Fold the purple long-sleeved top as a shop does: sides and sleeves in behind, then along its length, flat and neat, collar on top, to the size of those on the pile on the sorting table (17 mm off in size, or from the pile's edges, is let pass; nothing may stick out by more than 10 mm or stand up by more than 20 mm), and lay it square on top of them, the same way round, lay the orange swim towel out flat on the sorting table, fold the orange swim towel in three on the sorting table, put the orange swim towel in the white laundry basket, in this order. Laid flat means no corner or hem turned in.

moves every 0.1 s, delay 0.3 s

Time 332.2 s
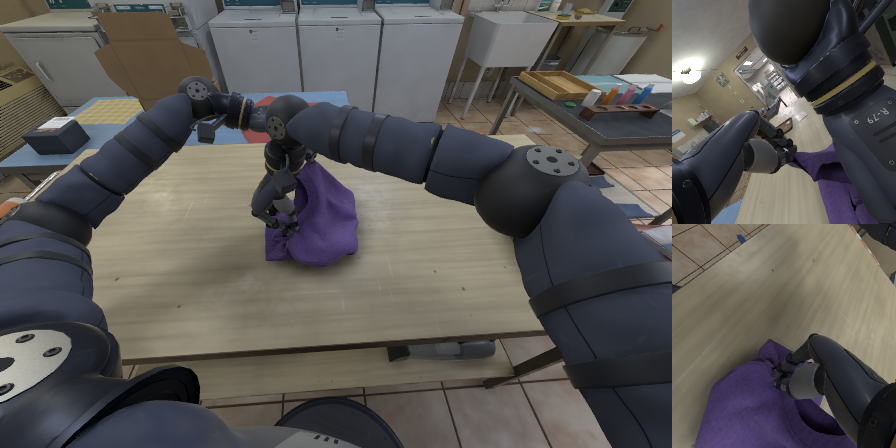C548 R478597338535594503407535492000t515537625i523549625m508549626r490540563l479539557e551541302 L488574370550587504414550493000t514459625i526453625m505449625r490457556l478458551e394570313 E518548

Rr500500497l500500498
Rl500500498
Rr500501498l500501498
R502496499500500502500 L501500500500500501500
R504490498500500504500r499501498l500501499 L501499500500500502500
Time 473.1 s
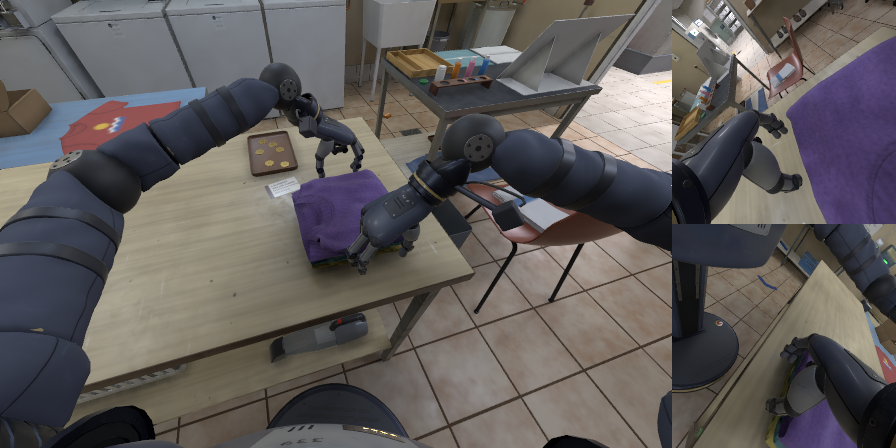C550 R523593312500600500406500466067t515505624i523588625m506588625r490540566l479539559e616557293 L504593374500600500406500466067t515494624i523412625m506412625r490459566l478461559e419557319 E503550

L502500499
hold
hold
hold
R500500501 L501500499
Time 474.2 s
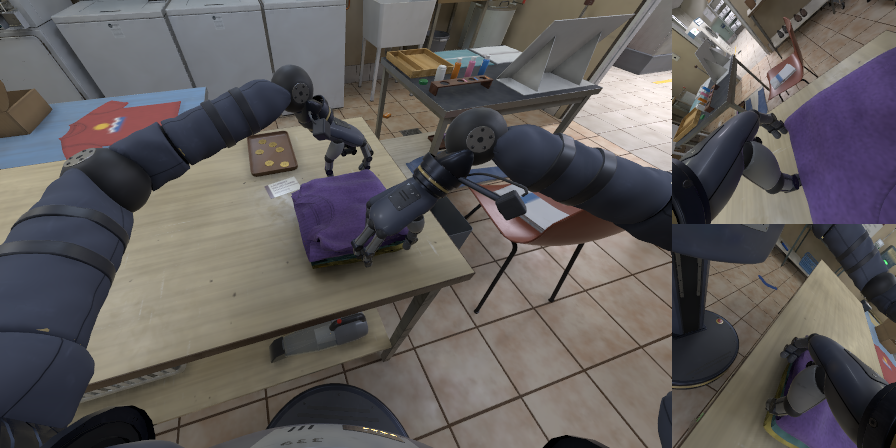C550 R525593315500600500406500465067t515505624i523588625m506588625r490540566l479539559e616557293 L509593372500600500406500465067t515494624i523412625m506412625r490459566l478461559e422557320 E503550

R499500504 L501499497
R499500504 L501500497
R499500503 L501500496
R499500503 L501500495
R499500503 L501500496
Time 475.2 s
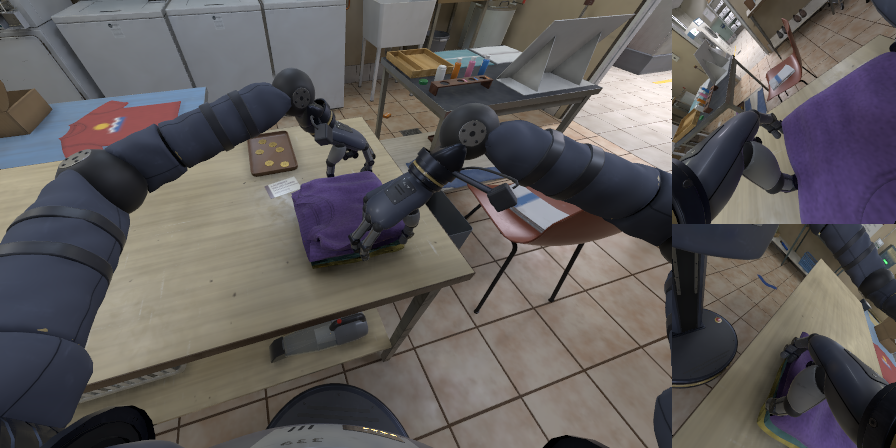C550 R524593319500600500406500465067t515505624i523588625m506588625r490540566l479539559e614558295 L510593369500600500406500465067t515494624i523412625m506412625r490459566l478461559e421557320 E503550

L500499499
R499500501 L501499498
R499500502 L501499497
R499500503 L501500497
L500500498
hold
L500500499
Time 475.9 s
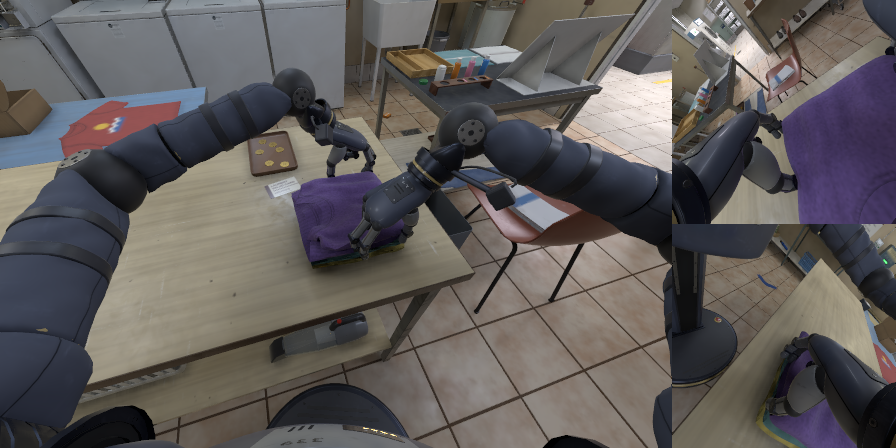C550 R524593319500600500406500465067t515505624i523588625m506588625r490540566l479539559e614558295 L510593368500600500406500465067t515494624i523412625m506412625r490459566l478461559e421557320 E503550

hold
hold
hold
R501500497 L499500504t500500501i501499501
R502500493 L498500508e502496501
R503500490 L497500511
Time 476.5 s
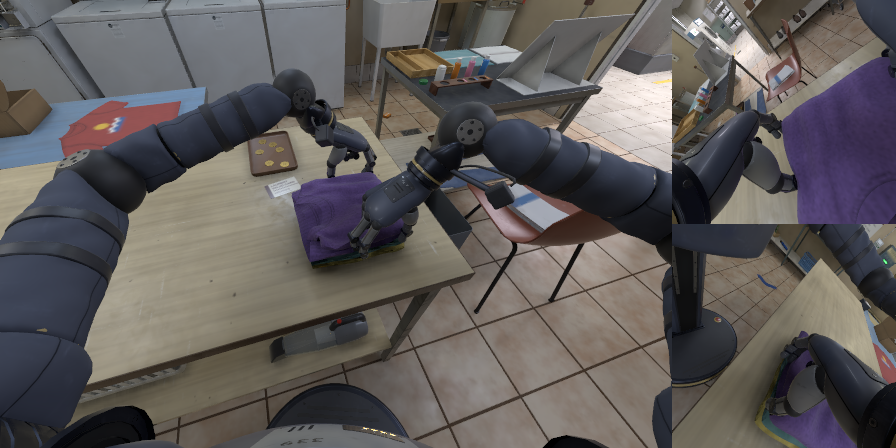C550 R523593320500600500406500465067t515505624i523588625m506588625r490540566l479539559e614558295 L510593368500600500406500465067t515494624i523412625m506412625r490459566l478461559e420557320 E503550

R503500489 L497500511501500500500i500499500
R502500491 L496501508t500494500i499502500m500503500r500500499l501500499
R501500495e504496497 L496500505t501486499i499506499m500507499r500500497l501500497
R498499496 L495499501t500501499i500501499m500499500r500501500l500501500
R495499497 L493499499r500500501l500500501
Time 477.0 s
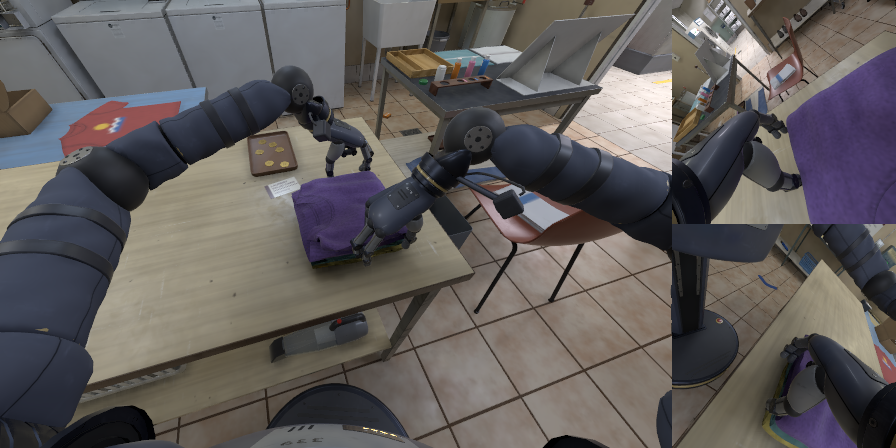C550 R525593316500600500406500465067t515505624i523588625m506588625r490540566l479539559e616558293 L509593372500600500406500465068t515494625i524411626m506412625r490459566l478461559e421556320 E503550

R491500497 L490500497l500500502
R489500497 L488500497
R487500497 L486500497
R486500497500501500500 L485500496
R487500497 L487500496
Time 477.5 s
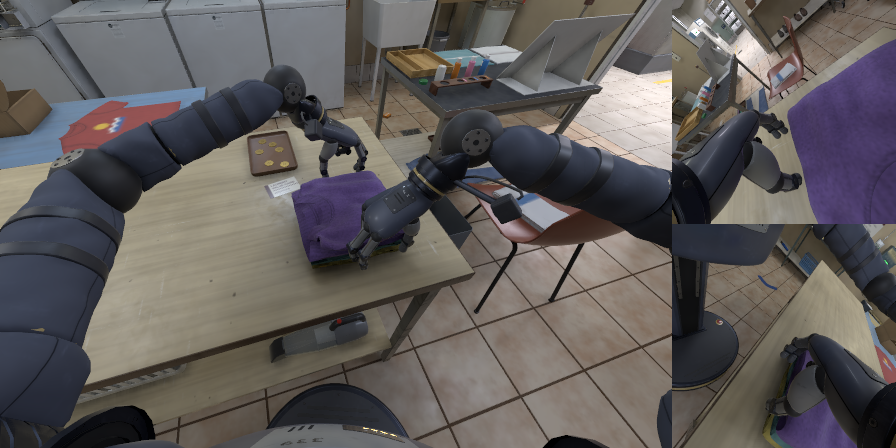C550 R522593314500600500406500465067t515505624i523588625m506588625r490540566l479539559e615557294 L505593372500600501406500465066t515494624i524412625m507412625r490460566l479461559e419557320 E503550

R490500497 L491500496
L496500498
hold
hold
hold
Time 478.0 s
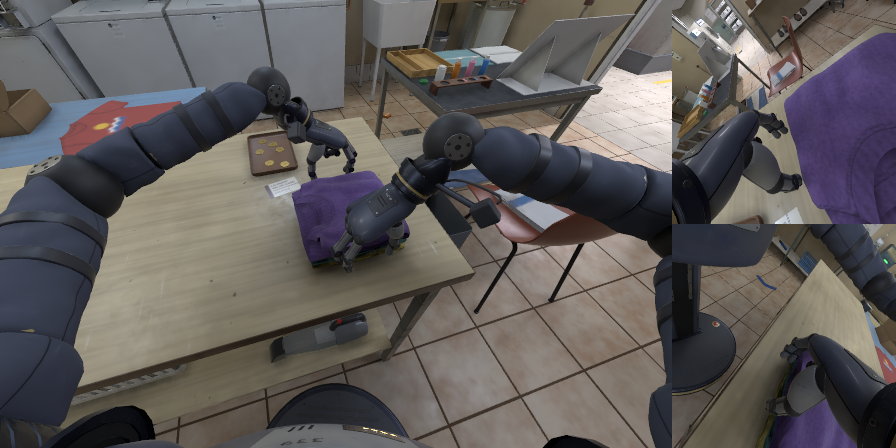C550 R516593312500600500406500466067t515505624i523588625m506588625r490540566l479539559e611557298 L499593371500600501406500465067t515494624i524412625m507412625r490460566l479461560e413557317 E503550

L500500499
R499500501 L500500498
R499500503 L501500497
R499500504 L501500496
R499499504 L501500496
R499499503 L501500497
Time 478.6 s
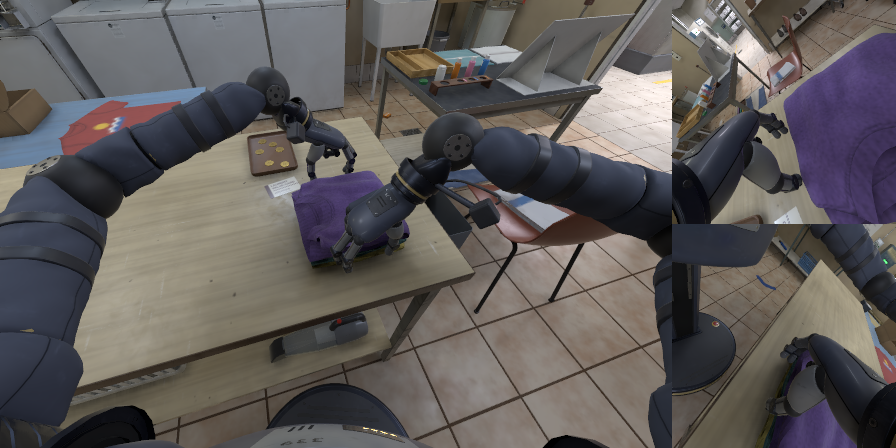C550 R516593313500600500406500466067t515505624i523588625m506588625r490540566l479539559e611557298 L499593370500600501406500465067t515494624i524412625m507412625r490460566l479461560e413557317 E503550

R499500503 L501500496
R499500503 L501500496
R499500503 L501500496
R499500503 L501500496
R499500504 L501500496
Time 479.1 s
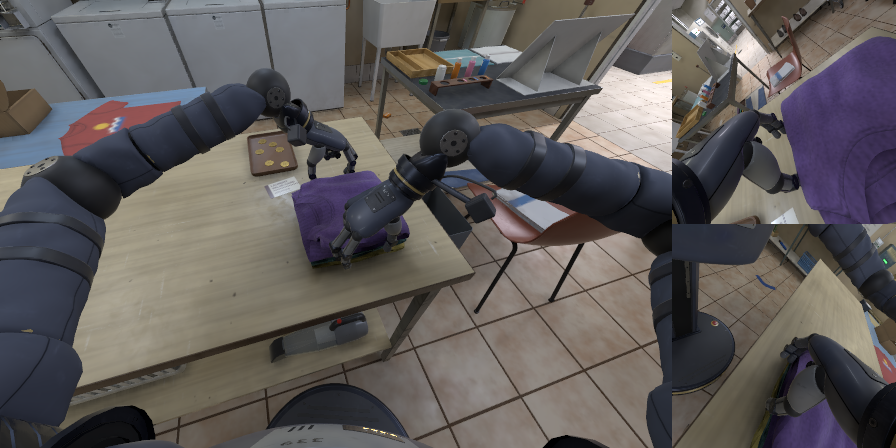C550 R516593314500600500406500466067t515505624i523588625m506588625r490540566l479539559e610557299 L499593368500600501406500465067t515494624i524412625m507412625r490460566l479461560e412558317 E503550

R499500504 L501500497
R499500503 L501500497
R499500503 L501500496
R499500503 L501499496
hold
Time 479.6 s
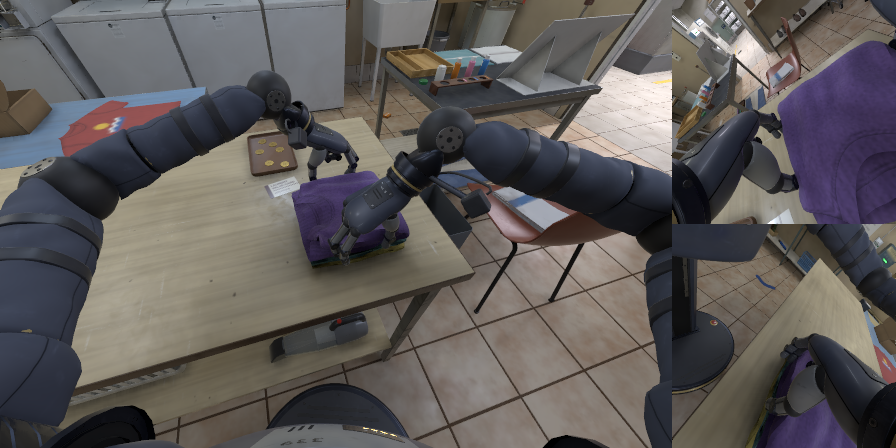C550 R515593316500600500406500466067t515505624i523588625m506588625r490540566l479539559e609557299 L500593366500600501406500465067t515494624i524412625m507412625r490460566l479461560e412558316 E503550

hold
hold
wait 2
R501500495 L499500504
R503500490 L498500508
R504500488500499500500 L497500511500501499500
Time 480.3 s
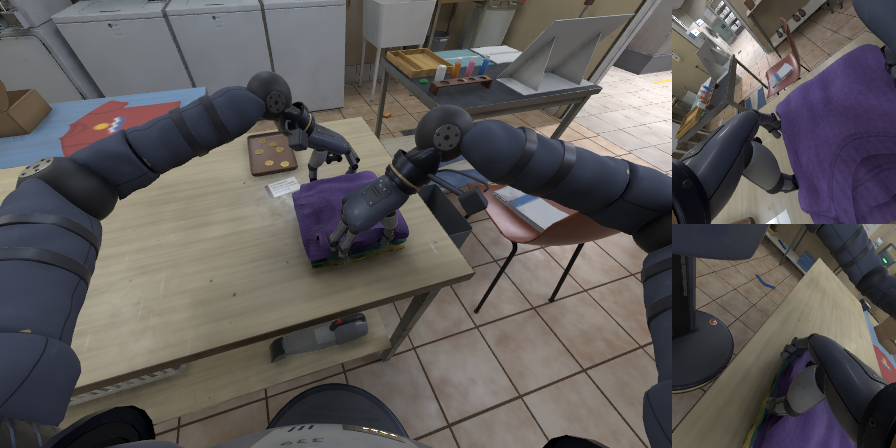C550 R515593317500600500406500466067t515506624i523588625m506588625r490540566l479539559e609557300 L500593365500600501406500465067t515494624i524412625m507412625r490460566l479461560e411558316 E503550

R504499489 L497500512
R504494492 L497498509
R504488497 L497495504e499494500
R505482499e503488498 L496491501500500500500
R506478500 L495487500
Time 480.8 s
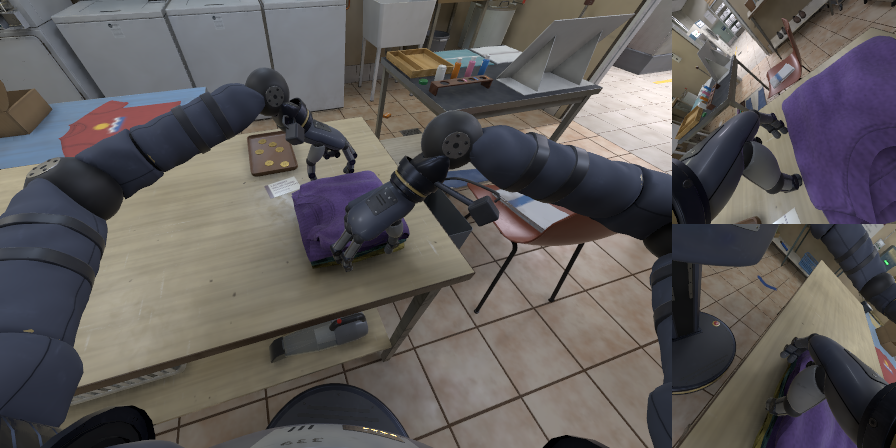C550 R516593313500600500406500465067t515505624i523588625m506588625r490540566l479539559e611557298 L499593370501600500406501466067t515494624i524412625m507412625r490460566l479461560e413558317 E503550

R507478500 L495483499
R508481501 L495483499
R508483502500501499500 L495482500
R508487503 L494483499
R510489504500502500500 L494484498
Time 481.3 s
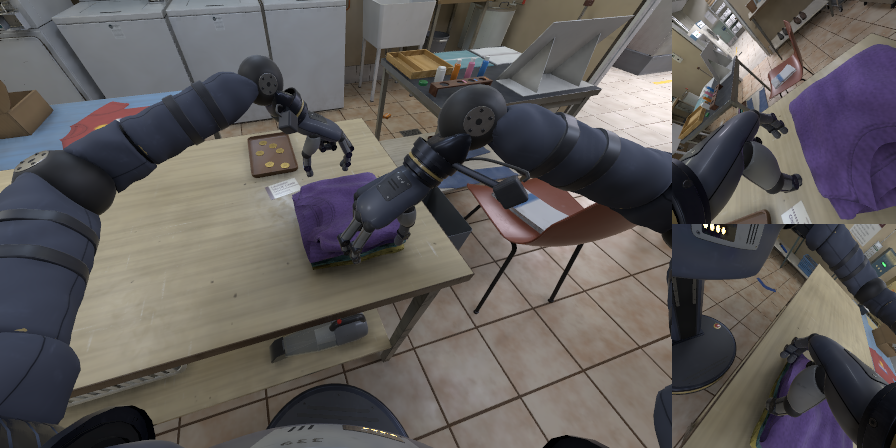C550 R519584312500600500406500465067t515505624i523588625m506588625r490540566l479539559e613553297 L497588370501600500406501466067t515494624i524412625m507412625r490460566l479461560e412555317 E503550

R511490505 L493487498499501500500
R511490506500502500500 L493489497500502500500
R512491508 L493489496500502500500
R513491510500502500500 L492489494500502500500
R514491511500502500500 L492490493500503500500
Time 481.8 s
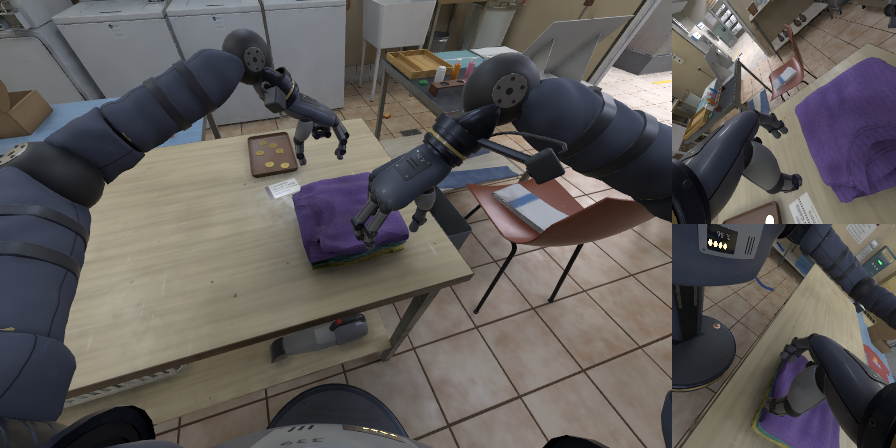C550 R525577314500600500405500467067t515505624i523588625m506588625r490540566l479539559e615551295 L493580370501600500406501467067t515494624i524412625m507412625r490460566l479461560e410552316 E503550

R514493512500502500500 L491491492
R515494513500502499500 L491491491500502500500
R516495514500502499500 L491491490500503500500
R516496514500502500500 L490492490
R513497511 L492494491499502501500
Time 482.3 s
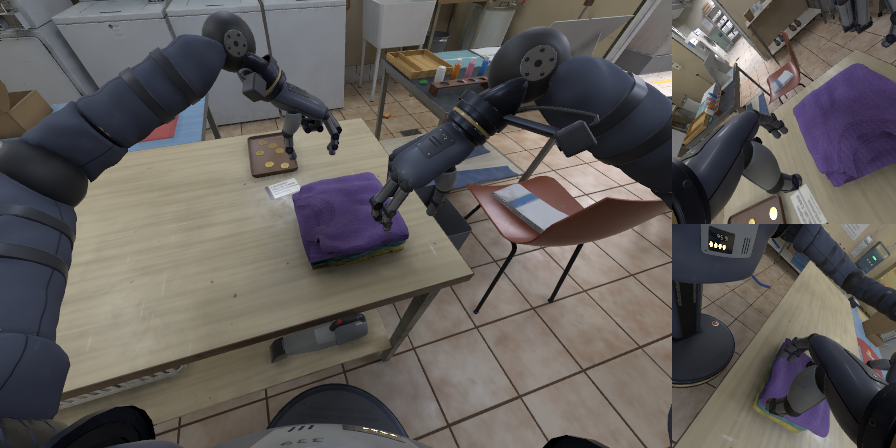C550 R532573320500600500404500471067t515505624i523588625m506588625r490540566l479539559e617549292 L489575366501600500404501471067t515494624i524412625m507412625r490460566l479461560e407550314 E503550

R510499508 L495496494
R505500504 L497498497
R502500502
hold
hold
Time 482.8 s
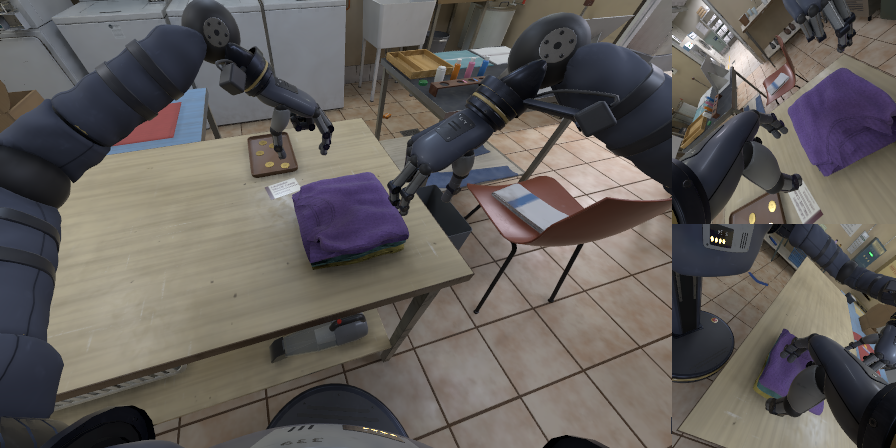C550 R539571326500600500404500473067t515505624i523588625m506588625r490540566l479539559e619549290 L485571362500600500403500474067t515494624i524412625m507412625r490460566l479461560e403549312 E503550

hold
R500496499e500496500 L501496500e500497500
R499490499e500490500 L500490500e500491500
R499483500e500482500 L500483499e499483499
R500477500e499479501 L500477499e500479500
R500473500e499477501 L500473500e500476500
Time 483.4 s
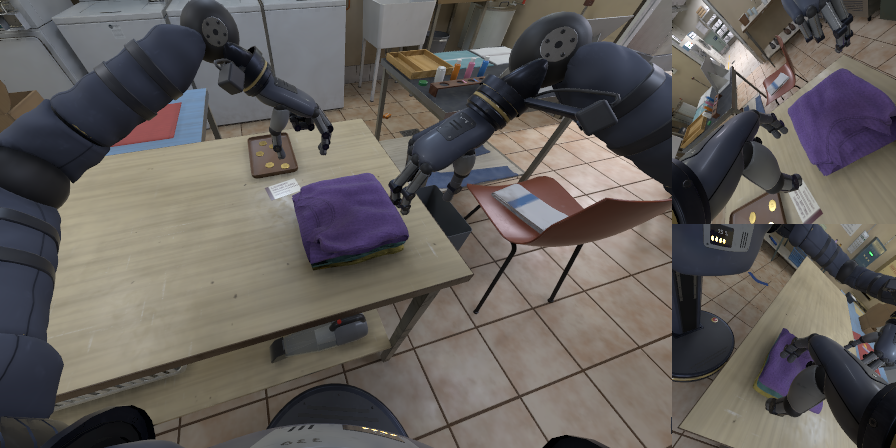C550 R539571326500600500404500473067t515505624i523588625m506588625r490540566l479539559e619550290 L485571362500600500403500474067t515494624i524412625m507412625r490460566l479461560e403550312 E503550

R500475499e500477500 L500474500e500476500
R500476500e500477500 L500476500e500477500
R500476500e500477500 L500477500e500478500
R500476500e500477500 L500477500e499477500
R500477500e500477499 L500477500e499477500
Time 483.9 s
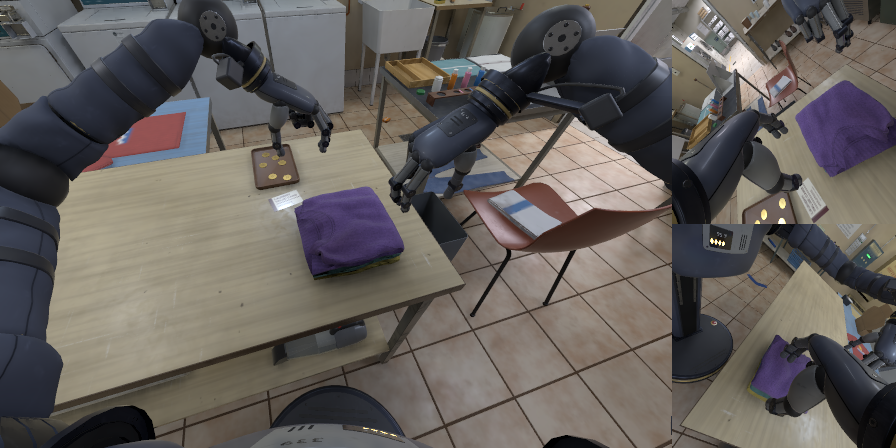C550 R539570326500600500404500473067t515505624i523588625m506588625r490540566l479539559e619549291 L485570362500600500403500474067t515494624i524412625m507412625r490460566l479461560e403549312 E503550

R500479500e500478499 L500478500e499478500
R500481500e501479499 L500480500e499480499
R500483500e501482499 L500483500e498482499
R500483500e501482499 L500483500e498482499
R500486499e501483499 L500486499e498484499
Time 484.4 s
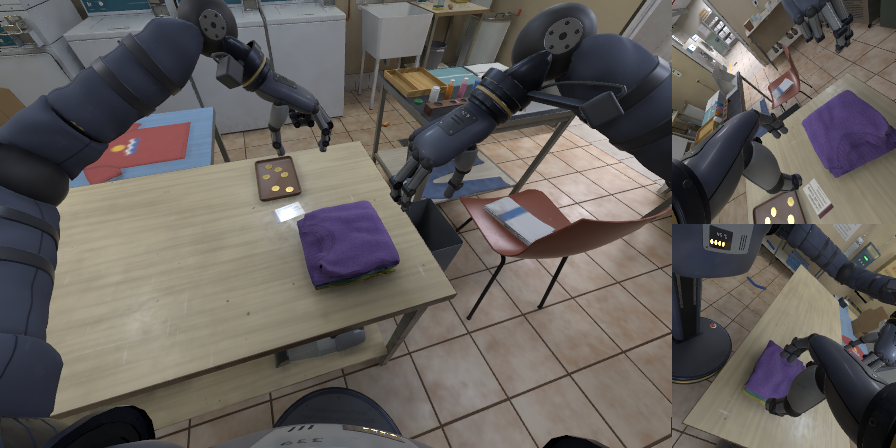C550 R539569326500600500404500473067t515505624i523588625m506588625r490540566l479539559e619550291 L485570362500600500403500474067t515494624i524412625m507412625r490460566l479461560e403549312 E503550

R500493499 L500492499e498492499
R500498500 Le499497499
Re500501500 Le500500500
hold
hold
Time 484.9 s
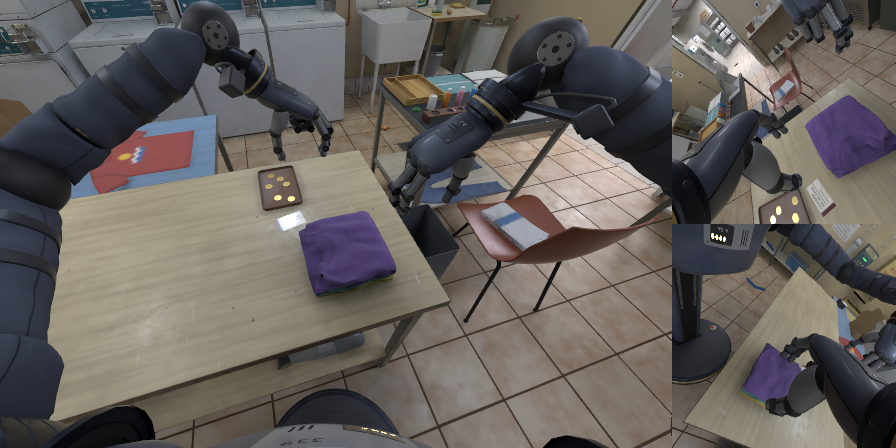C550 R539572326500600500404500473067t515505624i523588625m506588625r490540566l479539559e619550290 L485572362500600500403500474067t515494624i524412625m507412625r490460566l479461560e403550312 E503550

hold
R500499499 B500500502
B500500506
B500500513
B500500519
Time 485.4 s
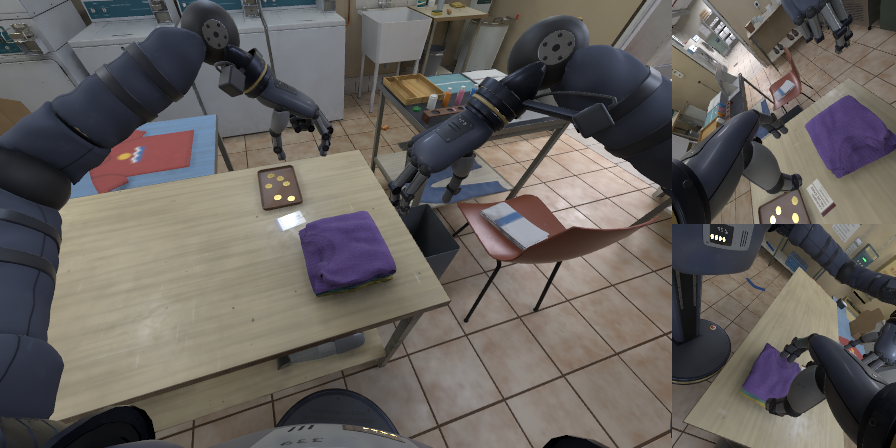C550 R539572326500600500404500473067t515505624i523588625m506588625r490540566l479539559e619550290 L485572362500600500403500474067t515494624i524412625m507412625r490460566l479461560e403550312 E503550

B500500525
L498500500 B500500530
R499500500 B500500536
B500500542
B500500547
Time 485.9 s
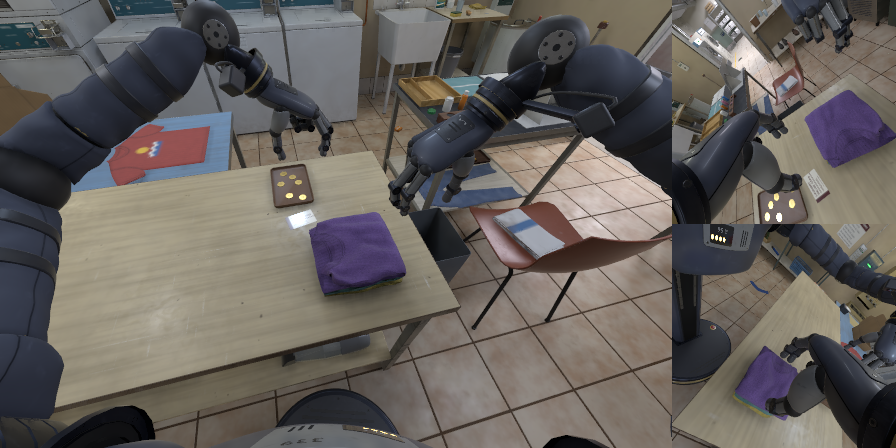C550 R539572326500600500404500473067t515505624i523588625m506588625r490540566l479539559e619550290 L485572362500600500403500474067t515494624i524412625m507412625r490460566l479461560e403550312 E503550

B500500552
B500500556
R499499499 B500500561
L499499499 B500500565
B500500569
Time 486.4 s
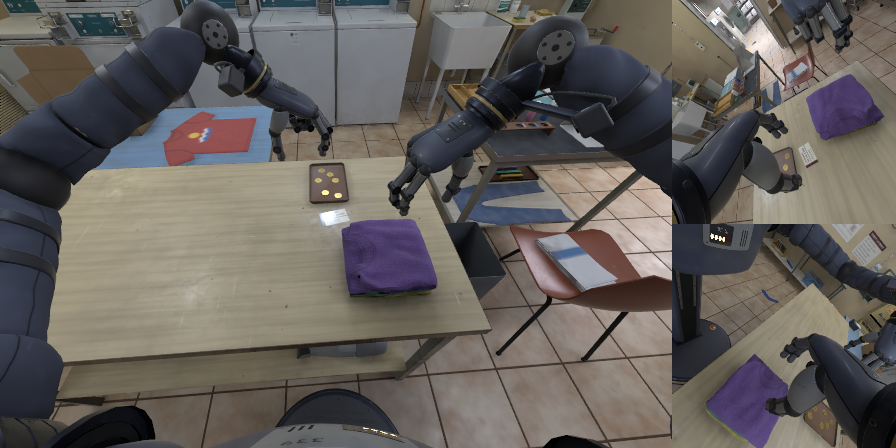C550 R539572326500600500404500473067t515505624i523588625m506588625r490540566l479539559e620550288 L485572362500600500403500474067t515494624i524412625m507412625r490460566l479461560e404550314 E503550

R499500500 B500500573
L499500500 B500500576
B500500579
B500500581
B500500583
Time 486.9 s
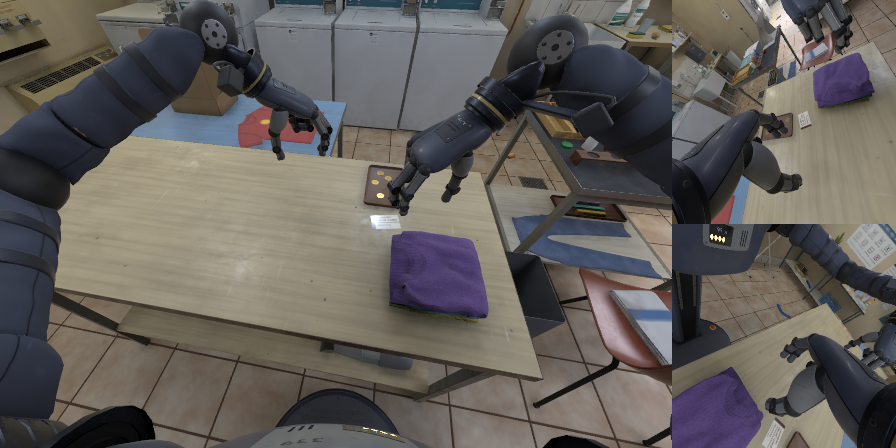C550 R538572326500600500404500473067t515505624i523588625m506588625r490540566l479539559e621550287 L484572362500600500403500474067t515494624i524412625m507412625r490460566l479461560e405550315 E503550

B500500585
B500500587
B500500588
B500500588
B500500588
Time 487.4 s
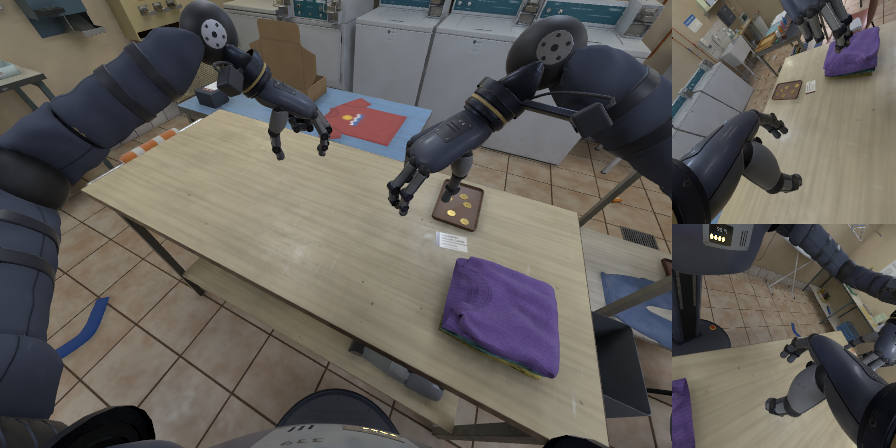C550 R538572326500600500404500473067t515505624i523588625m506588625r490540566l479539559e621550287 L484572362500600500403500474067t515494624i524412625m507412625r490460566l479461560e405550315 E503550

B500500587
B500500587
B500500586
B500500584
B500500581
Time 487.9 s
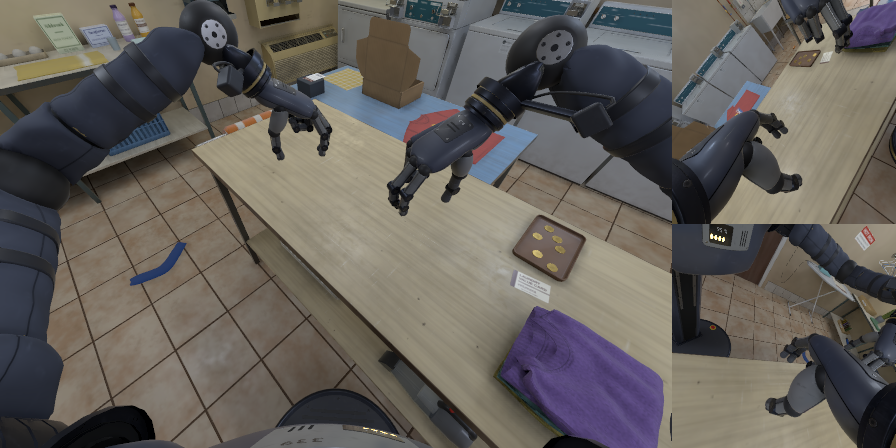C550 R538572326500600500404500473067t515505624i523588625m506588625r490540566l479539559e621550287 L484572362500600500403500474067t515494624i524412625m507412625r490460566l479461560e405550315 E503550

B500500579
B500500577
B500500574
B500500570
B500500565
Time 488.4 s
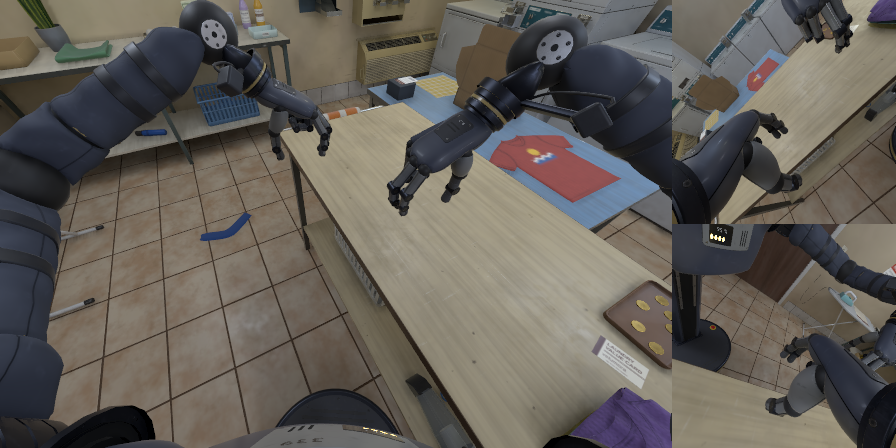C550 R538572326500600500404500473067t515505624i523588625m506588625r490540566l479539559e621550287 L484572362500600500403500474067t515494624i524412625m507412625r490460566l479461560e405550315 E503550

B500500561
B500500557
B500500553
L501500499 B500500547
B500500542
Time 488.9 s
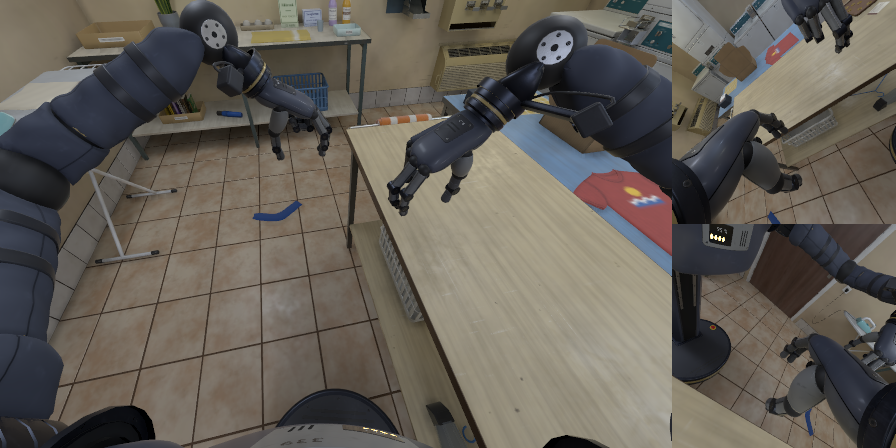C550 R538572326500600500404500473067t515505624i523588625m506588625r490540566l479539559e620550288 L484572362500600500403500474067t515494624i524412625m507412625r490460566l479461560e404550314 E503550

B500500536
L501499500 B500500531
B500500525
R501500500 L501500500 B500500520
L501500500 B500500514
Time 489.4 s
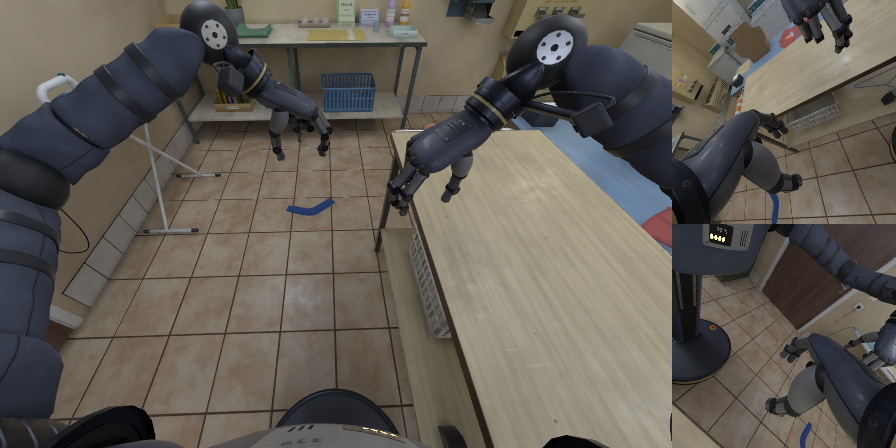C550 R538572326500600500404500473067t515505624i523588625m506588625r490540566l479539559e620550289 L485572362500600500403500474067t515494624i524412625m507412625r490460566l479461560e404550313 E503550

R502500499 L502500500 B500500507
B501500502
B504500500
B509500500
B515500499
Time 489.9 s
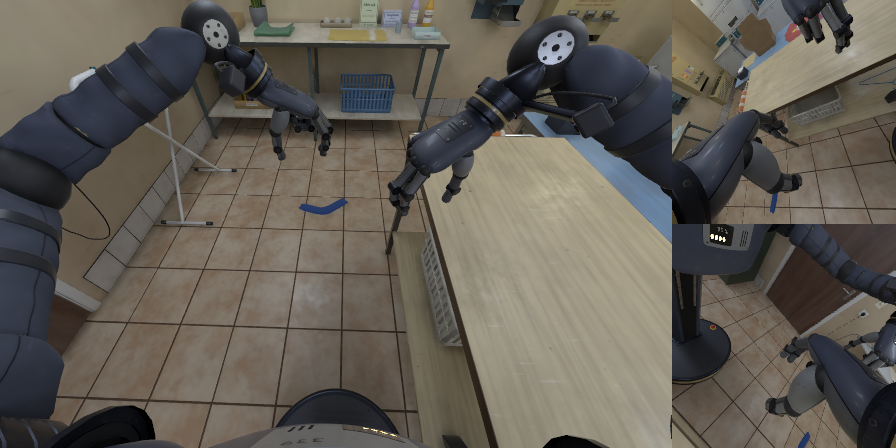C550 R539572326500600500404500473067t515505624i523588625m506588625r490540566l479539559e619550290 L485572362500600500403500474067t515494624i524412625m507412625r490460566l479461560e403550312 E503550

L499501502 B521500499
B526500499
B531500500
B536500500
B541500500
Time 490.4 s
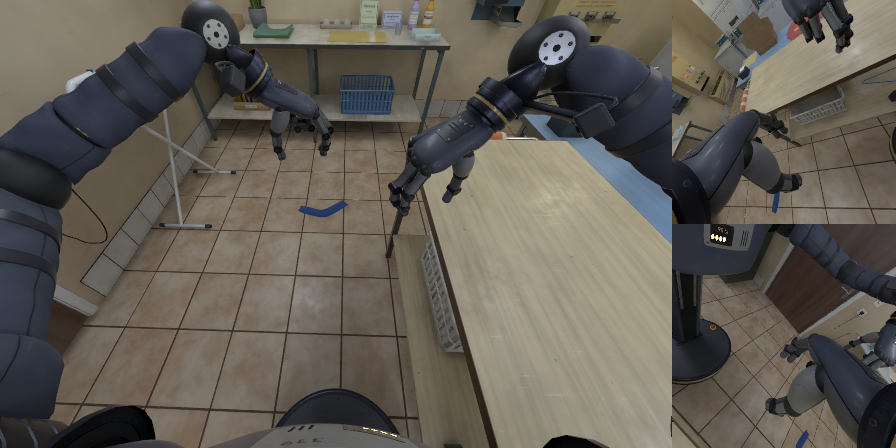C550 R539572326500600500404500473067t515505624i523588625m506588625r490540566l479539559e619550289 L485572362500600500403500474067t515494624i524412625m507412625r490460566l479461560e403550311 E503550

B545500500
B550500500
R500500501 B554500499
B557500499
R500500501 B560500499
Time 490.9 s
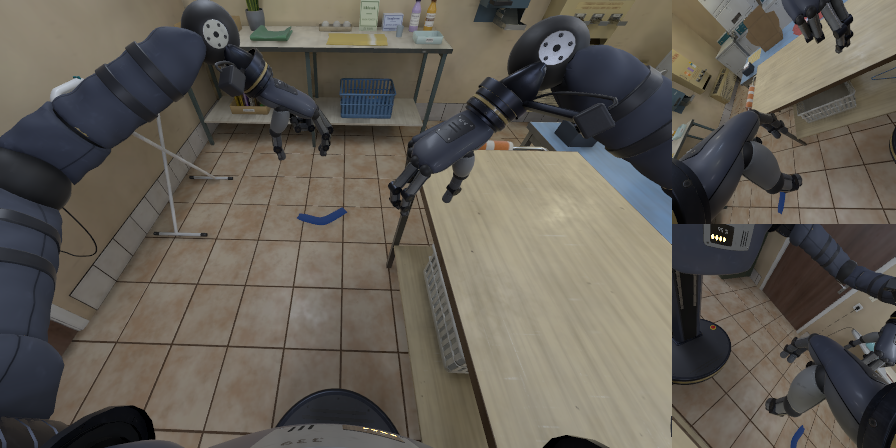C550 R539572326500600500404500473067t515505624i523588625m506588625r490540566l479539559e619550288 L485572362500600500403500474067t515494624i524412625m507412625r490460566l479461560e403550310 E503550

B563500500
B566500500
B569500500
B571500499
B572500499
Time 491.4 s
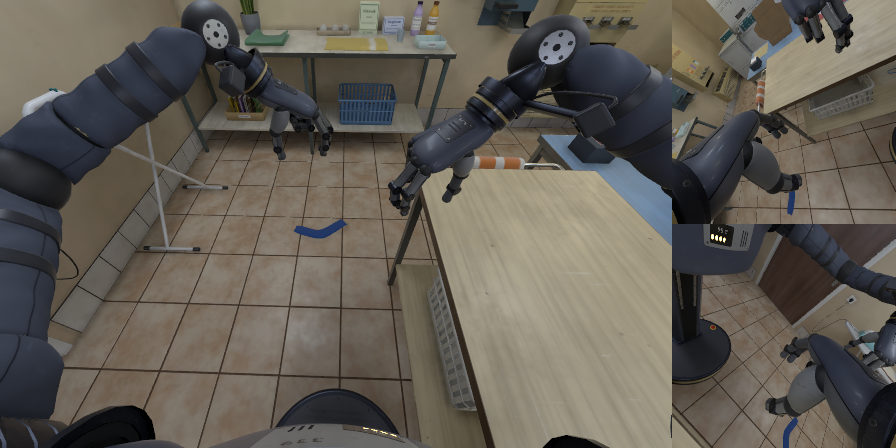C550 R539572326500600500404500473067t515505624i523588625m506588625r490540566l479539559e619550287 L485572362500600500403500474067t515494624i524412625m507412625r490460566l479461560e403550309 E503550

B573500499
B574500500
B574500500
B574500500
B574500499
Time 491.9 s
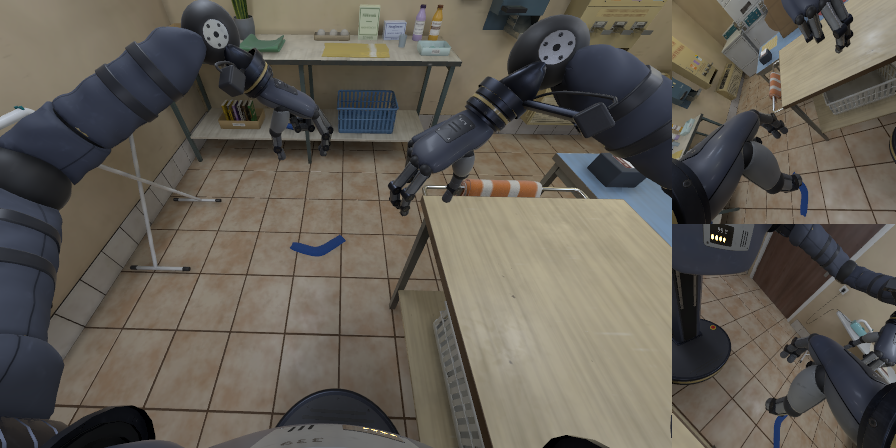C550 R539572326500600500404500473067t515505624i523588625m506588625r490540566l479539559e619550286 L485572362500600500403500474067t515494624i524412625m507412625r490460566l479461560e402550308 E503550

B573500499
B572500500
B570500500
B568500500
B565500499
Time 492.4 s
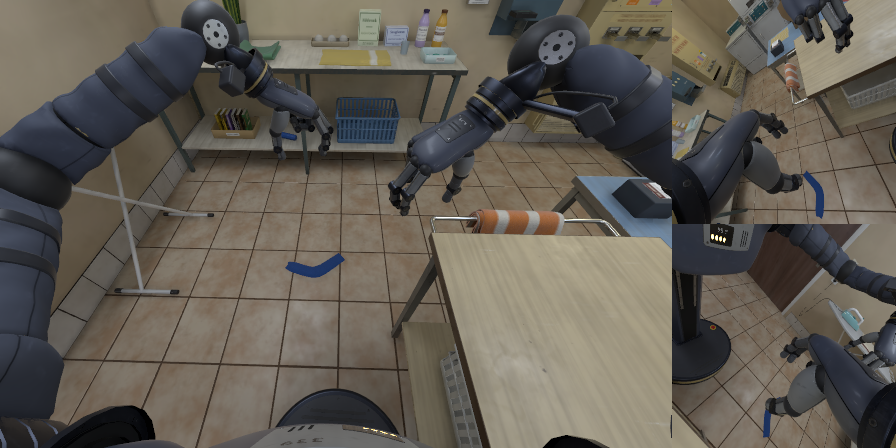C550 R539572326500600500404500473067t515505624i523588625m506588625r490540566l479539559e619550286 L485572362500600500403500474067t515494624i524412625m507412625r490460566l479461560e402550308 E503550

B562500499
B559500499
B556500500
B553500500
B548500500
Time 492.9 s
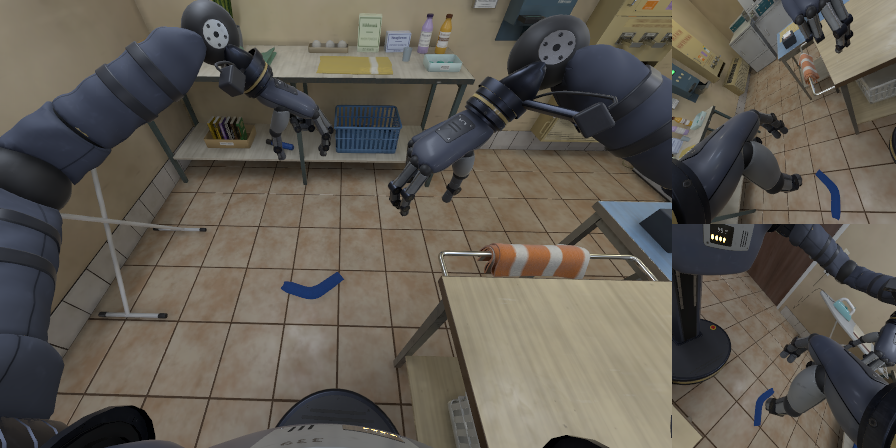C550 R539572326500600500404500473067t515505624i523588625m506588625r490540566l479539559e619550287 L485572362500600499403500474067t515494624i524412625m507412625r490460566l479461560e403550309 E503550

B543500500
B539500500
B535500500
B529500500
B524500500
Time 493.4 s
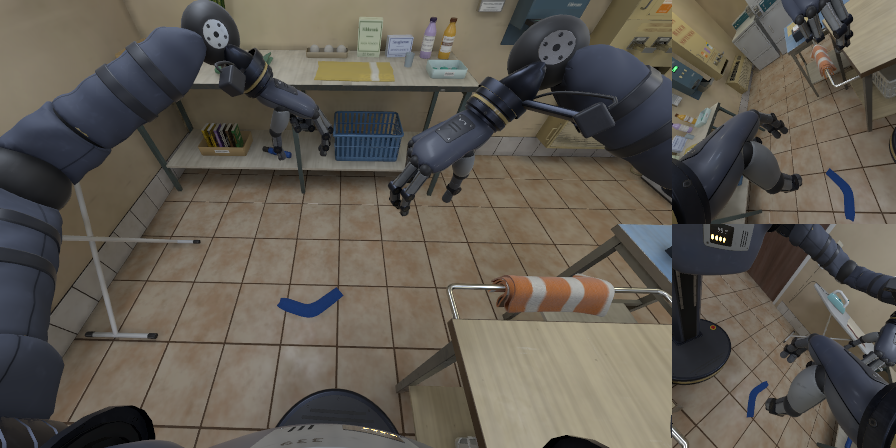C550 R539572326500600500404500473067t515505624i523588625m506588625r490540566l479539559e619550290 L485572362500600499403500474067t515494624i524412625m507412625r490460566l479461560e403550311 E503550

B519500499
B513500500
B507500500
hold
hold
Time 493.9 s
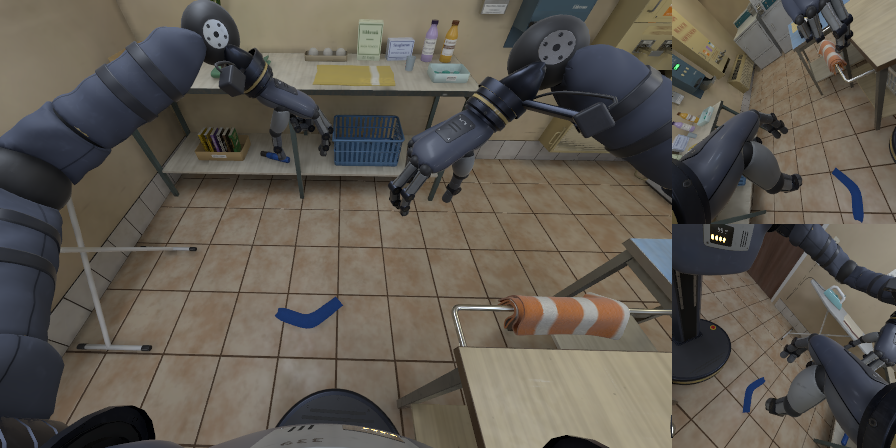C550 R539572326500600500404500473067t515505624i523588625m506588625r490540566l479539559e619550290 L485572362500600499403500474067t515494624i524412625m507412625r490460566l479461560e403550312 E503550

hold
hold
hold
B500500499
B500500493
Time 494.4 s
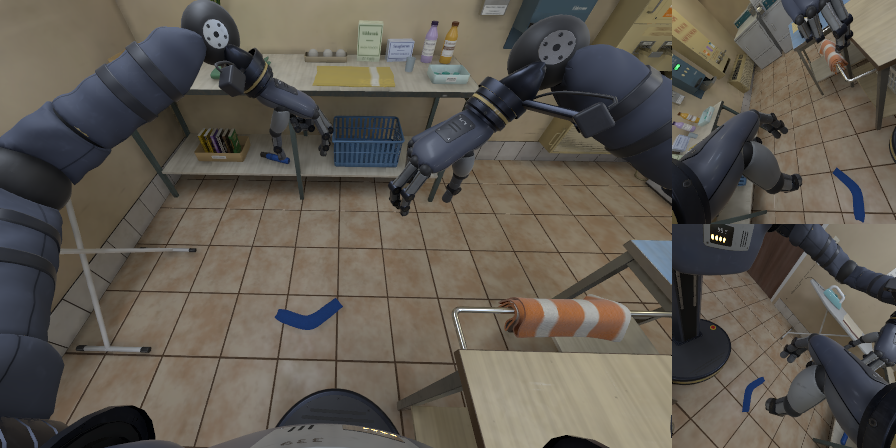C550 R539572326500600500404500473067t515505624i523588625m506588625r490540566l479539559e619550291 L485572362500600500403500474067t515494624i524412625m507412625r490460566l479461560e403550312 E503550

B500500483
B500500471
L503500500 B500500460
R502500500 B500500450
R502500499 B500500442
